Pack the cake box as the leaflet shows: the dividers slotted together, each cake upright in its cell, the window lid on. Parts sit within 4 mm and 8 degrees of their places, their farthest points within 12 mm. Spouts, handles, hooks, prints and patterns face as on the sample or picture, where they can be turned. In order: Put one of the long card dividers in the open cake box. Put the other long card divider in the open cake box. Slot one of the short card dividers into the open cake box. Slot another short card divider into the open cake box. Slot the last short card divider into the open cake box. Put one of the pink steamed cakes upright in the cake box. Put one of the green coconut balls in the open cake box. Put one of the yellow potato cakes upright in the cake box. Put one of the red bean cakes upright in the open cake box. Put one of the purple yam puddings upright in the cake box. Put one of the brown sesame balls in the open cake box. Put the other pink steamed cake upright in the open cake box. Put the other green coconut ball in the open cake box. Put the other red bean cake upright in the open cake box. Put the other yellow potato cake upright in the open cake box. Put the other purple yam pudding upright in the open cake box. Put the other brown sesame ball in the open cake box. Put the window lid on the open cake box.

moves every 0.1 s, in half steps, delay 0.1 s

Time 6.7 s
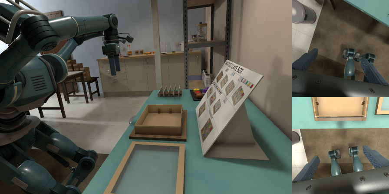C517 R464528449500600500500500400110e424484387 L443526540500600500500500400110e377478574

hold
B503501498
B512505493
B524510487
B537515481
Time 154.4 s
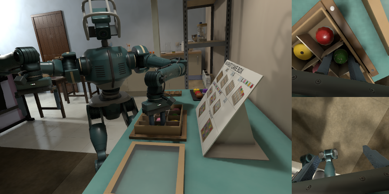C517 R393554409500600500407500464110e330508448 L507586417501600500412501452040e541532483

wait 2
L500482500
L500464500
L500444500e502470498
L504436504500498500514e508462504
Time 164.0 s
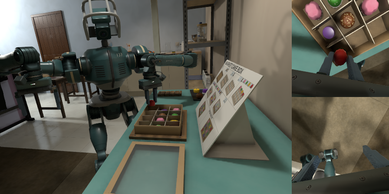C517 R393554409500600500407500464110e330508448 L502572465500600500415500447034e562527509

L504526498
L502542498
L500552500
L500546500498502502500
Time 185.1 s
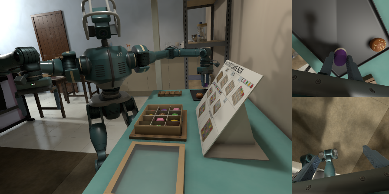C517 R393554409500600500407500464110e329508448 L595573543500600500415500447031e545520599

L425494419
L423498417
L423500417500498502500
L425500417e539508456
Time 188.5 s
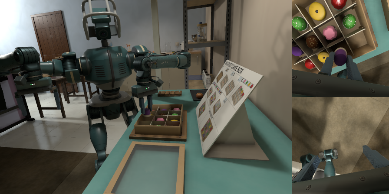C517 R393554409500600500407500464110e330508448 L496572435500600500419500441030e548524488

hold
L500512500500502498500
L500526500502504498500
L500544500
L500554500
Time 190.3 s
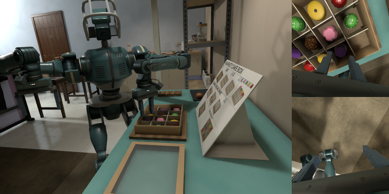C517 R393554409500600500407500464110e330509448 L497573436501600501419501441046e548525488

L571482573500462500500
L575494577500460500500
L575500577500462500500
L575500577502462500500e549496605
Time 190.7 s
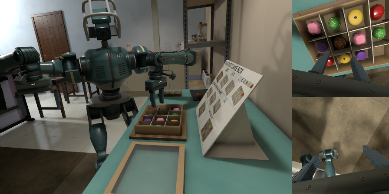C517 R393554409500600500407500464110e330509448 L512570451501600500438501421054e559523504

L575502577502462500500e537494602
L575502579502460500500e531496610
L573502577500462500500
L573500575500462500500
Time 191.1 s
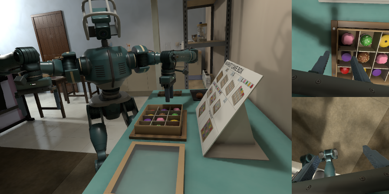C517 R393554409500600500407500464110e329508448 L528570467500600500463500407054e568522527

L577500577502462498500
L577500577502460498500
L575500577500460500500
L575502577500462500500
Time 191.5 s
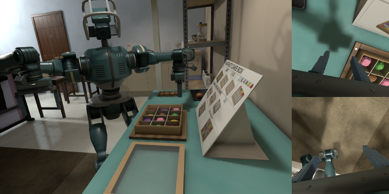C517 R393554409500600500407500464110e329508448 L544570484500600500491500400054e569522551

L575502577500462500500
L577500577500462498500
L575502575502462498500
L575506577502462500500e465500574
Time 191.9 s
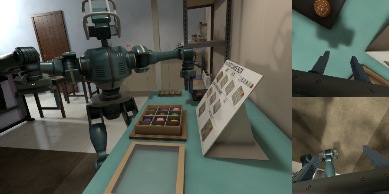C517 R393554409500600500407500464110e329508448 L560570500500600500520500402054e563521573

L575512575500462500500
L573516573500462498500
L559518561500468498500
L543518547500476500500
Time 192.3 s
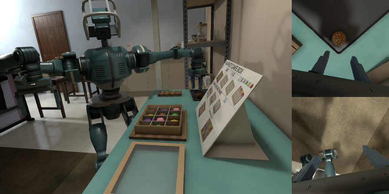C517 R393554409500600500407500464110e329508448 L575573516500600500546500411054e555520587

L524510524
L508504508
hold
hold
hold
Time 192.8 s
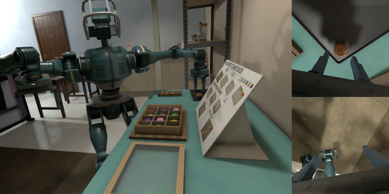C517 R393554409500600500407500464110e329508448 L579575521500600500553500415054e553519591

hold
L500518500500498500497
L502536500500498500496
L502544500
L500540500500500500497
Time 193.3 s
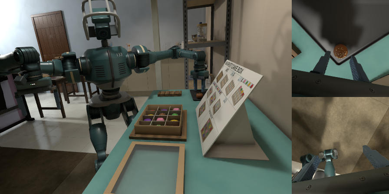C517 R393554409500600500407500464110e330508448 L579579521500600500553500415050e553519591

L500524500
L500508500
hold
L500500500500500500497
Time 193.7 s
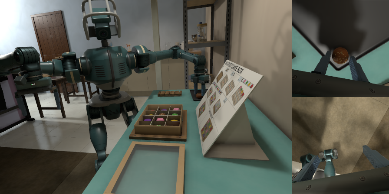C517 R393554409500600500407500464110e330508448 L580584520500600500553500415047e553519590

L500500500500500500496
Le500510502
L500500500500500500497
hold
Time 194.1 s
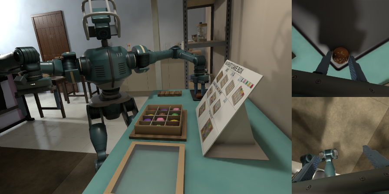C517 R393554409500600500407500464110e330508448 L579585520500600500553500415043e553520590

L500500500500500500497
hold
L500500500500500500497
hold
hold
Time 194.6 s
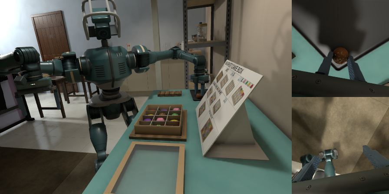C517 R393554409500600500407500464110e329508448 L580585520500600500553500415037e553520590

L500496500
L500474500
L498450498
L492430490
L482424478
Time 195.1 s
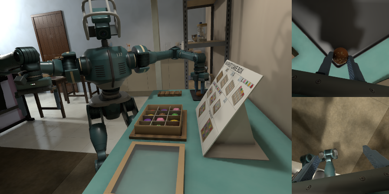C517 R393554409500600500407500464110e329508448 L579579520500600500553500415037e553520591

L459448450
L435480425
L423496413
L423500413
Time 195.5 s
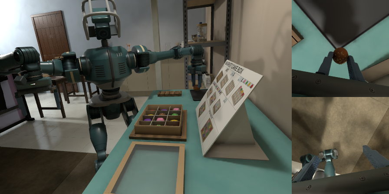C517 R393554409500600500407500464110e329508448 L571568511500600500553500415037e557520584

L423500413
L423500411
L423500411
L423498413
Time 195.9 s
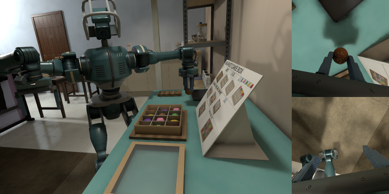C517 R393554409500600500407500464110e330508448 L555568492501600500553500415037e566521565

L423498413e517502384
L423500411e507496380
L425500411
L425500413
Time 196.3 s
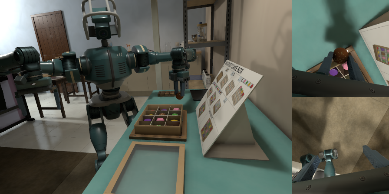C517 R393554409500600500407500464110e330508448 L538568473501600500553500415037e570522540

L423498413
L423498413
L425498413e459494392
L425500411
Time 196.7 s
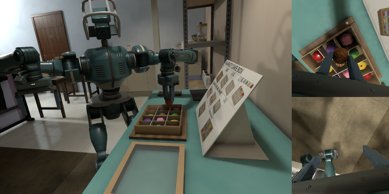C517 R393554409500600500407500464110e330508448 L522567454501600501553500415037e565523515

L425500411498500502500
L423500411
L425504411
L427510415
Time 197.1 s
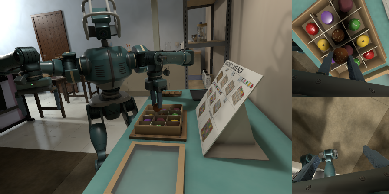C517 R393554409500600500407500464110e330508448 L506567436500600500553500415037e553522494

L441514429e435498437
L457514447
L478508472
hold
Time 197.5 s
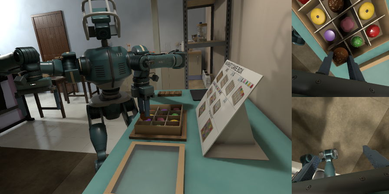C517 R393554409500600500407500464110e330508448 L493570421500600501553500415037e538522480

hold
hold
L502512504
L502528506
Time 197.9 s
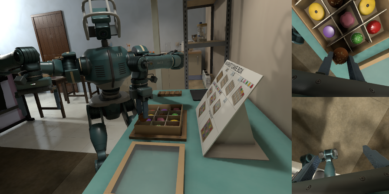C517 R393554409500600500407500464110e330508448 L492570419500600500553500415037e537522479

L502544504
L500554502
L500550500
L500538500500500500506
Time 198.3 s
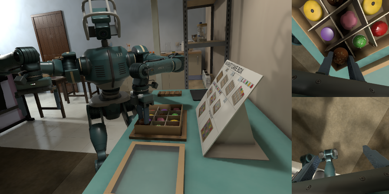C517 R393554409500600500407500464110e330508448 L492579420500600500553500415037e538527480

L500518500
hold
L500500500
hold
hold
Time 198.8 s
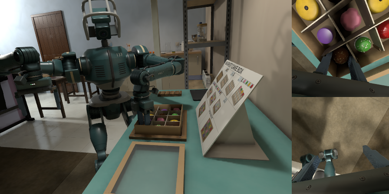C517 R393554409500600500407500464110e329508448 L492584420500600500553500415043e538529480

L500486500
L500472500
L500454500
L500442500e502464500
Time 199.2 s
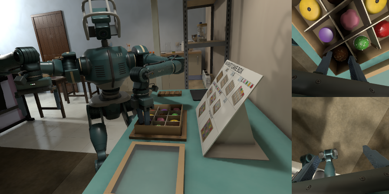C517 R393554409500600500407500464110e329508448 L492580420500600500553500415043e538528480

L498434498
L498440496
L498454496
L500470498
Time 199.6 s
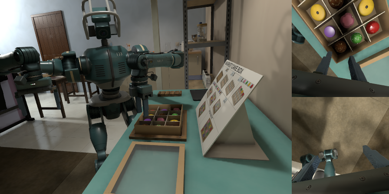C517 R393554409500600500407500464110e329508448 L492567420500600500553500415043e538521479

L500484500
hold
L500500500
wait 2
B502497503
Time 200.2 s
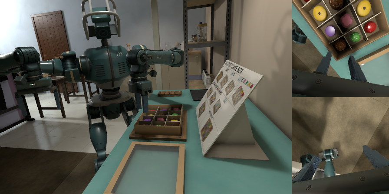C517 R393554409500600500407500464110e329508448 L492564420500600500553500415043e537519479

B506492509
B510487516
B514482522
B518477528
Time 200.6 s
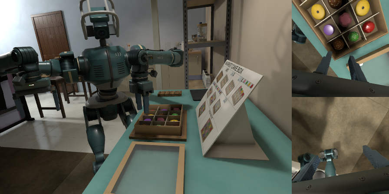C517 R395554403500600500408500461110e330508442 L493564418500600500556500417043e536519478

B521473533
B524470537
B526467541
B528465543
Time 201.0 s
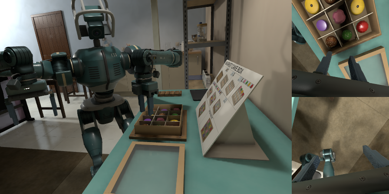C517 R401554387500600500413500451110e332508420 L497564411500600500564500423043e534519476

B529464544
B529464545
B528465544
B527466542
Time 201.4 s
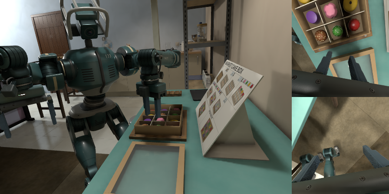C517 R411554366500600500420500440110e338508391 L503564403500600500574500432043e532519472

B526468539
B523471535
B520475531
B516479526
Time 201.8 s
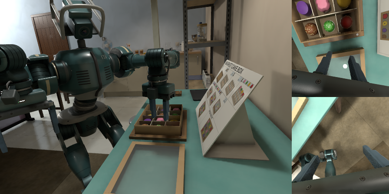C517 R422554350500600500427500432110e347508365 L510564396500600500581500441043e530519469

B512484520
B508489514
B505494507
hold
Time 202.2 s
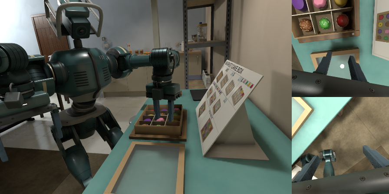C517 R428554342500600500431500428110e353508352 L513564394500600500584500445043e529519467

hold
hold
hold
hold
R508502498500514500465 L498500500500512500533
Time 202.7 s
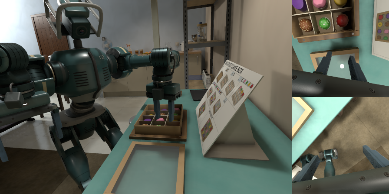C517 R428554342500600500431500428110e354508351 L513564394500600500584500445043e529519467

R516502494500530500500 L496502500500526500500
R520504492500538500500 L496502500500534500500
R522504494500538500500 L496502500500536500500
R522504494500538500500 L496502502500538500500
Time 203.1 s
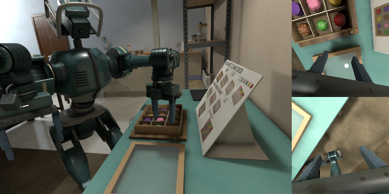C517 R430555341500600500419500441091e356507350 L512564394500600500575500433064e529520466

R522504494500538500500 L496502502500538500500
R520504492500540500500 L496502502500538500500
R520504492500540500500 L496502500500538500500
R520504492500538500500e520490496 L496502500500538500500
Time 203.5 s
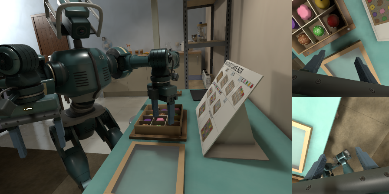C517 R435556340499600500406499467075e361506349 L512564394500600500553500415076e529520467

R522504494500538500500e520490496 L496500500500538500500
R522504494500538498500e522492496 L494500500500538500500
R522504494500538500500e518490498 L494502500500538500500
R520504492500540500500 L496502500500538500500
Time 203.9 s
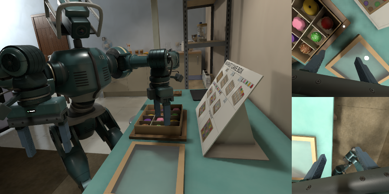C517 R440557339500600500400500494075e365504348 L511565394500600500527500404076e529520466

R522504494500538500500 L498502502498538500500
R520506494500538500500 L498500500498538500500
R520504494500538500500 L498502500500536500500e500492502
R520504492500540500500 L496502500500538500500
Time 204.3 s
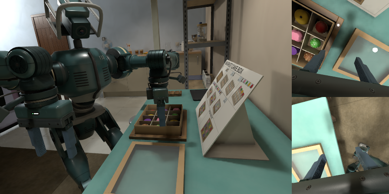C517 R444558337499600500403499523075e370503347 L510565394500600500499500400076e529521467

R522504492500538500500 L496500500500538500500
R522504492500538500500 L496500500500538500500
R522504494500538500500 L496502500500538500500
R520504494500540500500 L496502502500538500500
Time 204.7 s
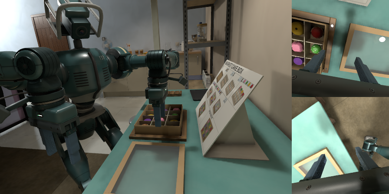C517 R449558336499600501413499550075e375502347 L509565394500600500471500404076e529520466

R522504494498540500500 L496502502500538500500
R520504494498538500500 L496502502500538500500
R520504492500538498500e520492500 L494502500500538500500
R520504492500538498500 L490504500500538498500
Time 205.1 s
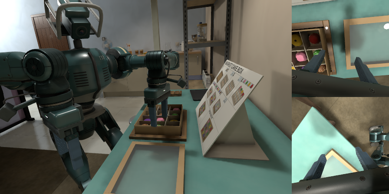C517 R453559334499600500432500573075e379502347 L508566395500600500445500416076e529521466

R522504492500538500500 L488506502500538498500
R522506494500540500500 L492508502500538500500
R522504494500540500500 L494510500500536500500
R520504494500538500500 L496512500500536500500
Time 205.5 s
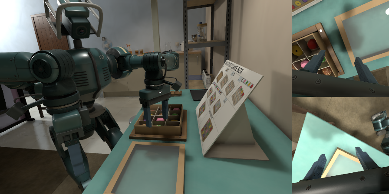C517 R458560333500600500455500589075e384501347 L506567395500600500424500435076e529521466

R520504494500538500500 L498514500500538500500
R522504492500538500500 L500514500500538500500
R522504492500538500500 L500514500500538500500
R522504492500538500500 L500514500500538500500e502498504
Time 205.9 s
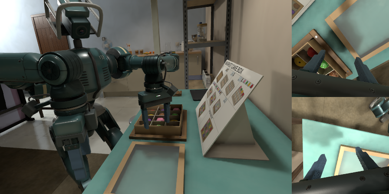C517 R462561331500600500483500598075e389501347 L506570395500600500409500458076e529523466

R520504494500538500500e522494504 L500514500500538500500
R520504494500538500500 L500512500500538500500
R522504494500540500500 L500514500500538500500
R522506492500540500500 L500516500500538500500
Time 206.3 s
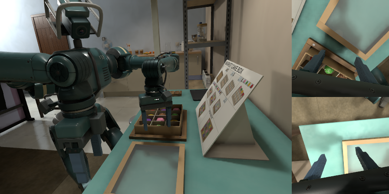C517 R467562330500600500511500599075e394500348 L506573395500600500401500485076e529523466

R524506492498538500500 L500514500498538500500
R526504492498538500500 L500514500498536500500
R526504492500538500500 L500512500500532500500
R526506490500540500500 L500508500500520500500
